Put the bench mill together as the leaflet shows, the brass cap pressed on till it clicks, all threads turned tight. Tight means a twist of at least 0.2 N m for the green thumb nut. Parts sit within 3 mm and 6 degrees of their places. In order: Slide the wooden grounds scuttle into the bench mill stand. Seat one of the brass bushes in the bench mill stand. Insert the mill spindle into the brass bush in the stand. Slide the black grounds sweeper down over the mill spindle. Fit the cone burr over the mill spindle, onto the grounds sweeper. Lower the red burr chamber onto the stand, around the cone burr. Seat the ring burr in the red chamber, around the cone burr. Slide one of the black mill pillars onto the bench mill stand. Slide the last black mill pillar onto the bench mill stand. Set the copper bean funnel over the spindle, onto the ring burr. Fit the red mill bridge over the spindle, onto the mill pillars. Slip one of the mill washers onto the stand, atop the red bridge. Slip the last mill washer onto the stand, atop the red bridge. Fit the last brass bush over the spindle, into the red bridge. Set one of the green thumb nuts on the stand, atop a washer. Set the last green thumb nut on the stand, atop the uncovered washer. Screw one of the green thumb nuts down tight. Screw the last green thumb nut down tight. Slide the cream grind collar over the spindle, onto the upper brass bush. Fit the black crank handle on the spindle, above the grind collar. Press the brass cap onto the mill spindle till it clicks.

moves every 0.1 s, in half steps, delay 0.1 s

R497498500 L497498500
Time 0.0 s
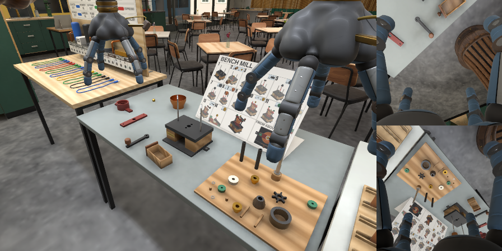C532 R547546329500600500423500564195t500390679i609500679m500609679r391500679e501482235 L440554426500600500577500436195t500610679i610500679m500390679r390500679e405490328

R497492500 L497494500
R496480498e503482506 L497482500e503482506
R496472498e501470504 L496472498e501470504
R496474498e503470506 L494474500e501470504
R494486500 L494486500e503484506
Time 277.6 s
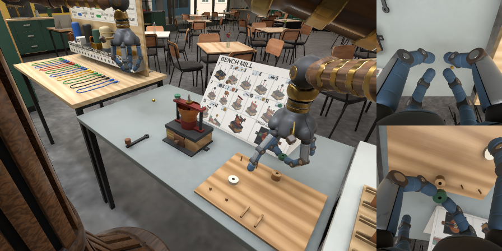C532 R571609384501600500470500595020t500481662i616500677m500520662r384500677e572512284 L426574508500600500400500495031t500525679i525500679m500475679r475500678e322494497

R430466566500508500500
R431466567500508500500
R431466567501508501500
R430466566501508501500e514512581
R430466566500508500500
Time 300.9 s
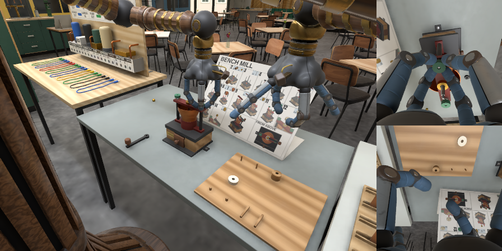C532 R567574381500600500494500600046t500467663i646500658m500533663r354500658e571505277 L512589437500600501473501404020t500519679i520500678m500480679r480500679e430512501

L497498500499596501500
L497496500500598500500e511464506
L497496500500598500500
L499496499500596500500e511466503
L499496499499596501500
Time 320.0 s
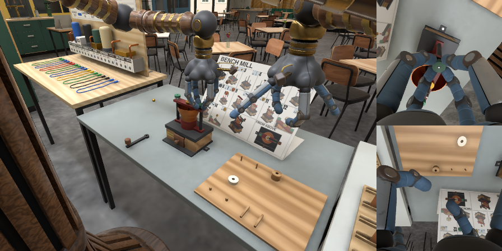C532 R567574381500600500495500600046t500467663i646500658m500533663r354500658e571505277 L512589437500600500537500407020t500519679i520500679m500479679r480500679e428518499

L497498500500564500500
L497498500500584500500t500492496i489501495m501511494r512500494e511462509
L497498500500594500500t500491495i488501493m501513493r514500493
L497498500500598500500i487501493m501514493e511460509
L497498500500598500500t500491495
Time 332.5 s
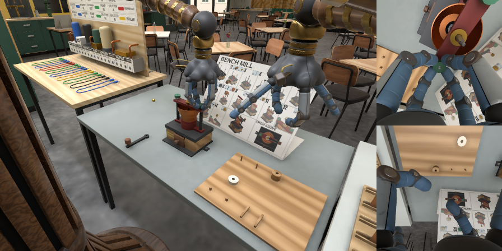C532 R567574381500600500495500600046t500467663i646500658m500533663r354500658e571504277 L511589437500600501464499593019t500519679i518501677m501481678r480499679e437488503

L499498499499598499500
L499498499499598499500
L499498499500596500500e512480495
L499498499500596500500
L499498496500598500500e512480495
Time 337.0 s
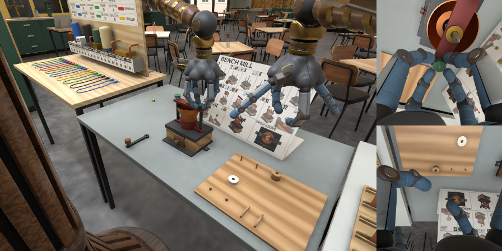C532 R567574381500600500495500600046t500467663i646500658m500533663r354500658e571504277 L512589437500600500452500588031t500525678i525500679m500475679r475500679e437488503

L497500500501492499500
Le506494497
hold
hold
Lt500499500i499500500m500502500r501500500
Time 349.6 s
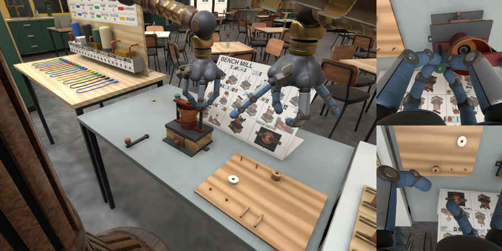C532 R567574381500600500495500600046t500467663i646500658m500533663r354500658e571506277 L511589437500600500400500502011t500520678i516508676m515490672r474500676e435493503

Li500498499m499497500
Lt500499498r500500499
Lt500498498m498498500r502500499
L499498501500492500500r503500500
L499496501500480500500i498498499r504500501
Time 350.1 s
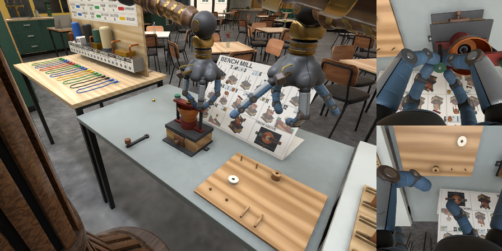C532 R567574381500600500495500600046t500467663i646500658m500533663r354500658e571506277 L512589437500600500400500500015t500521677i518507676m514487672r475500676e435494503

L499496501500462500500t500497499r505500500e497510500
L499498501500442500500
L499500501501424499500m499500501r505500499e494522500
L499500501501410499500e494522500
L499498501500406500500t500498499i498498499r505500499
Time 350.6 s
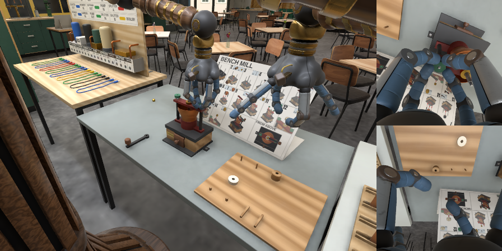C532 R567574381500600500495500600046t500467663i646500658m500533663r354500658e571506277 L512589437500600500417500444014t500520677i518508675m514486672r478499677e434498503

L499500501500406500500i497497498m498501500r504501498e490532498
L499500501501404499500i497497498r505501498
L497500500501404499500i497497498r505503497e493532495
L496500501500404500500t500497498
L496500501500404500500t500498499i497496499r505502497e490534495
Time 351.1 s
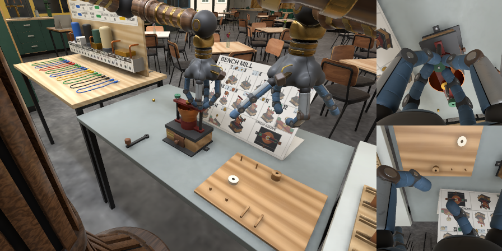C532 R567574381500600500495500600046t500467663i646500658m500533663r354500658e571506277 L512589437500600500493500400013t500519677i517508674m515487672r479499677e431507502

L496502501500412500500i497495499
L496502501501438499500m496500501r506503497e496520496
L494504503501464499500
Lm494499502
Li497496500m494498502
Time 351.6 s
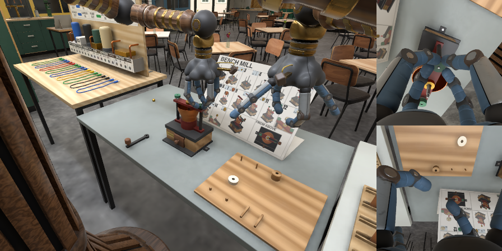C532 R567574381500600500495500600046t500467663i646500658m500533663r354500658e571506277 L512589437501600500542500409010t500519677i517507674m516489671r479500676e430512501

Lm493497503
Lt500499500i498495500
Lt500504500i503494500m491491504r502502497
Lt500509501i510491502m490482507r498502499
Lt500511501i513490503m482477508r495502500
L494502500499500501500t500507502i513490504m485478508r493500502
Li507498502m491492503r494499503
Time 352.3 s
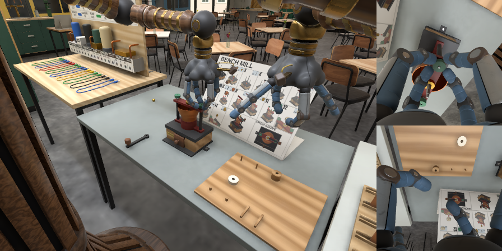C532 R567574381500600500494500600046t500467663i646500658m500533663r354500658e571506277 L512589437500600500542500409037t500528678i526498677m502471678r476502676e429512501

Li502502501m500501500r496498502
Li499504500
Lm503504499r498499501
Lm501502500r499500501
hold
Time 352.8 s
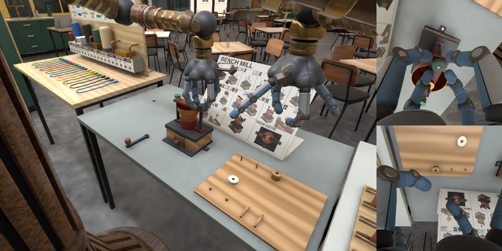C532 R567574381500600500495500600046t500467663i646500658m500533663r354500658e571506277 L512589437500600500542500409041t500530679i530500679m500469679r471500678e429512501

hold
Lt500495500i496500500m500504500r504500500
Lm500505500r505500500
Lt500495500i495500500m500505500r505500500
Lt500495500i495500500m500506500r505500500
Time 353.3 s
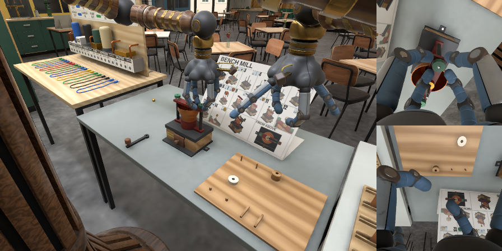C532 R567574381500600500495500600046t500467663i646500658m500533663r354500658e571506277 L512589437500600500542500409033t500526679i527500679m500473679r473500679e429512501

Lt500495500i495500500m500506500r505500500
Lt500495500i495500500m500506500r506500500
Lt500495500i495500500m500506500r506500500
Lt500500499i498500500m500501500r506500500
Lt500496498i495500498m500506497r505500497
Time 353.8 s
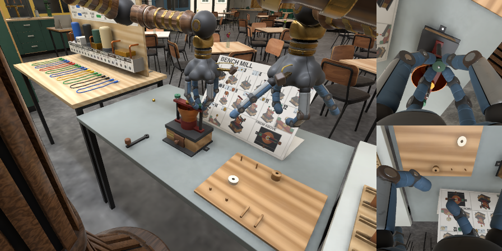C532 R567574381500600500495500600046t500467663i646500658m500533663r354500658e571506277 L512589437500600500542500409022t500520680i522500680m500479680r480500680e429512501

Lt500488493i484500491m500517490r516500490
Lt500481489i475500484m500527483r525500483
Lt500482490i475500484
L497498500500502500500t500481489i473500483m500528482r527500483
L497498500500508500500t500481489i473501483m501529482r527500483
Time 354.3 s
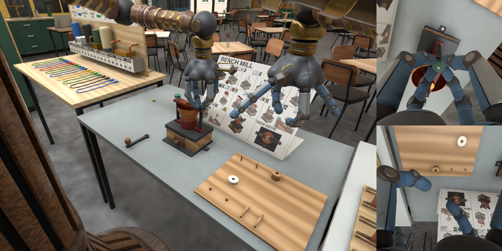C532 R567574381500600500495500600046t500467663i646500658m500533663r354500658e571506277 L512589437500600500542500409019t500519678i520500678m500480679r481500678e430512501

L497498500501520499500r527499482
L497498500501536499500
L497498500500554500500e508478503
L497498500500568500500
L497498500500578500500i474506484m507529482r528494482e510470505
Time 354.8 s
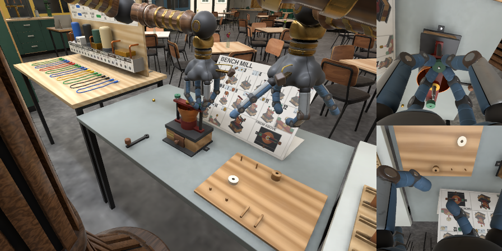C532 R567574381500600500495500600046t500467663i646500658m500533663r354500658e571506277 L512590437500600500510500401019t500519678i519495678m495480679r481504678e431508502

L497498500500582500500i474510484m510528482r527491483
L499496499500568500500i473514483m513527483r526487484e510474502
L500496500500536500500t500481489i473517483m516527483r525484484
Li473517482m518527482r524483484
Lt499482489m520528482r524482484
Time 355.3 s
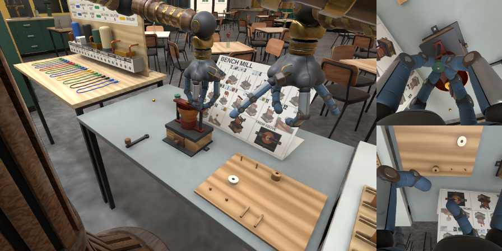C532 R567574381500600500494500600046t500467663i646500658m500533663r354500658e571505277 L511590437500600501458501409017t500518678i520496678m490482678r483508677e432503503

Lt499482489m521528482r524481484
L500496500499512499500
L500496500500536500500t499482489i472513482m522528481r524480484
L499496499500558500500t499481488i472511481m522528481r524490484e508482500
L500496497500566500500t499481488m521527481r523494485
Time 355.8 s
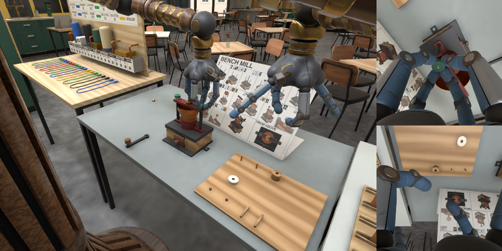C532 R567574381500600500495500600046t500467663i646500658m500533663r354500658e571506277 L511590438500600501443500418017t500519678i521502679m493482678r483495678e433501503

L502496496500556500500t499481488i471505481r522497485e510482499
L500496494499530499500t499481488i471503481r522498486
L500496494499512499500t499480488i471502481r522498486
Lt498480488r522499486
L500496494500502500500t499480488i470501481r522500486
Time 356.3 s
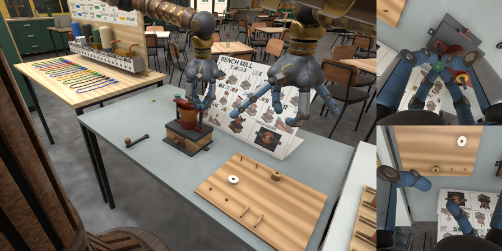C532 R567574381500600500495500600046t500467663i646500658m500533663r354500658e571506277 L511590438500600500420500440018t500519678i521504679m495481678r483495677e433499503

L500496494500516500500t498481488i470500481r522501486
L500496494500554500500t498480488i470499481r521501487e510482499
L500496494499586499500t498480488r522502487
L499498496500598500500t499480488i470501480m510528482r524500485e508474500
L497498500500596500500t499480488i472504482m501524485r528497482
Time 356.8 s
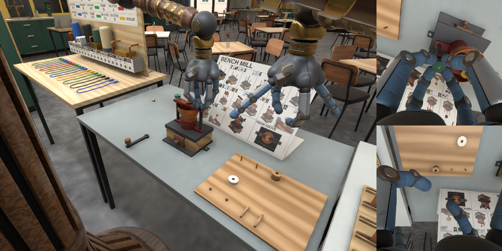C532 R567574381500600500495500600046t500467663i646500658m500533663r354500658e571506277 L512589437500600500402500480014t500519678i519500678m514485675r479501679e435494503

L503498503499564499500t499482489i478495486m484515492r530496482e507482499
L507500502499524499500i481492488m484511494r532495480
Lr530495481
Lr530495482
Lt500487493i485496491m490509495r524496486
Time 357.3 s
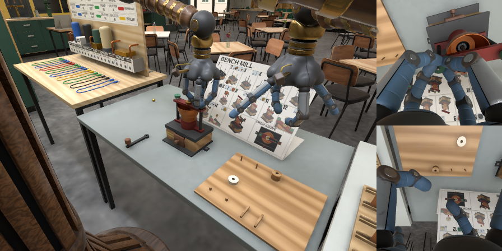C532 R567574381500600500494500600046t500467663i646500658m500533663r354500658e571506277 L511589437500600500402499518000t500515677i513509674m516496669r479501679e436491503

Lt500495497i494497497m496503498r510498495
Lt500500499i500499500m500499500r499500500
Lt500501499i501499500
Lt500500499i502498500m500498501r498499500
Lt500500499i502497500m500497501r498499500
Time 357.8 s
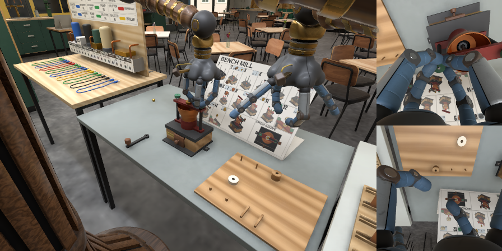C532 R567574381500600500495500600046t500467663i646500658m500533663r354500658e571506277 L511589437500600500402500518004t500519678i515512675m516496668r477502680e436491503

Lt500503499i505496500m498491503r495499499
L499500501t500505499i507496502m494486506r496499499
Lt500506500i508496503m493483508r498499499
Lt500505501i507491504m487482509
L497496500t500502501m488484507r500499500
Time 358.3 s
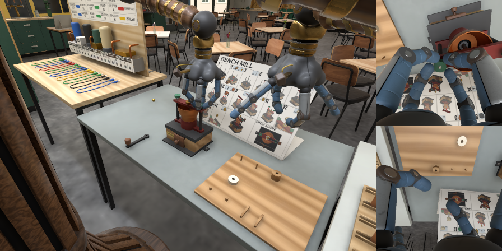C532 R567574381500600500495500600046t500467663i646500658m500533663r354500658e571506277 L512589437500600500402500518025t500526677i523507677m511481675r473501678e436491503

L496476498t500500501m491494503
L494454500500498500500m496500500
L491444505500488500500
L487448509500474500500e487474509
L482466513500460500500m500501500e484484509
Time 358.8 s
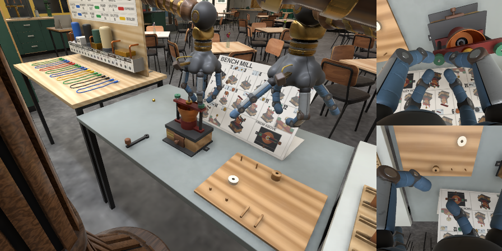C532 R567574381500600500495500600046t500467663i646500658m500533663r354500658e571506277 L511580438500600500401500511035t500526679i526500679m500472679r473500678e433486505

L481482517500450500500e480496510
L478492517500446500500e475506511
L476494519500446500500e477504510
L476494519500446500500
L476492519500446500500
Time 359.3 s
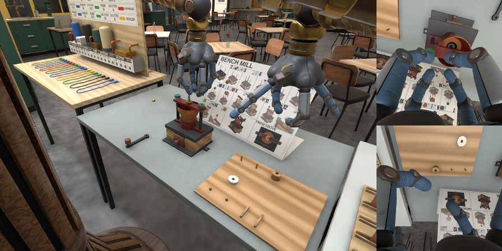C532 R567574381500600500495500600046t500467663i646500658m500533663r354500658e571506277 L506576443500600501407501463034t500526679i526500679m500473679r473500678e426486508

L478492517500446500500
L478494517500446500500e474504510
L478494517500448500500e475504509
L476492519500448500500e471506510
L476494519500446500500e473508508
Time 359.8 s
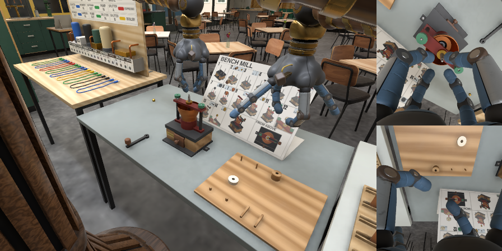C532 R567574381500600500495500600046t500467663i646500658m500533663r354500658e571506277 L500574447500600500437501422034t500526679i526500679m500473679r473500678e418488511

L476494519500446500500e474508507
L476494516500448500500e474508507
L478494517500448500500e476508506
L478494517500446500500e471510507
L476496519500446500500e473508506
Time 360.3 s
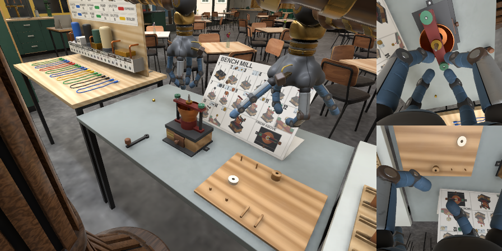C532 R567574381500600500495500600046t500467663i646500658m500533663r354500658e571506277 L495573453500600500484500401034t500526679i526500679m500473679r473500678e410490513

L478500517500448500500
L478506517500448500500
L478512517500446500500
L476520519500448500500e470522503
L482534513500460500500e479524500
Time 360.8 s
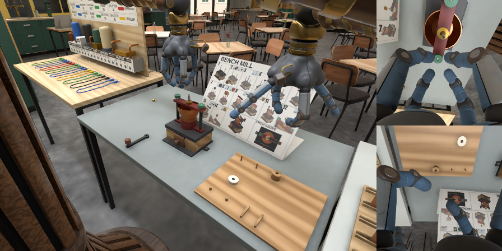C532 R567574381500600500495500600046t500467663i646500658m500533663r354500658e571506277 L489575458500600500535500406034t500526679i526500679m500473679r473500678e401495514

L487544509500474500500e489528497
L493530504500488500500
L497510500
L496500498501500499500
L496498498
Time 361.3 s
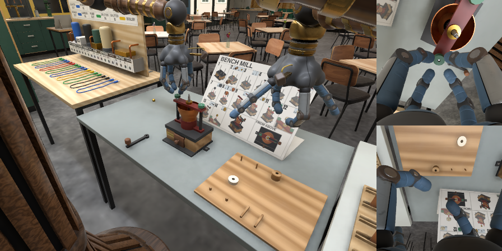C532 R567574381500600500495500600046t500467663i646500658m500533663r354500658e571506277 L488582459500600500551500414034t500526679i526500679m500473679r473500678e400499514

hold
L497500500t500499500i499500500m500502500r501500500
L497508500t500498499i496500498m500504498r503500499
L496518501500498500500t500499500i499500500m500502500r501500500
L496522501t500498499i496500498m500504498r503500498
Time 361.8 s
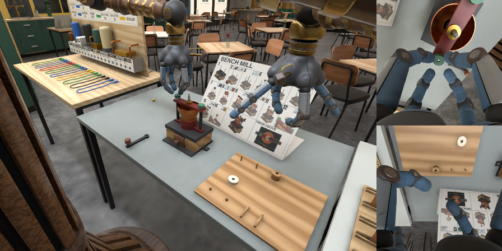C532 R567574381500600500495500600046t500467663i646500658m500533663r354500658e571506277 L487583459500600500551500414030t500525678i524500678m500475678r474500678e399500514

L497520500500498500500t500494497i491500496m500509496r509500496
L497518500t500500501i501500501m500499501r500500501
L497514500t500500501i499500500m500501500r501500500
L496514498t500504502i506500503m500494503r495500503
L497512500
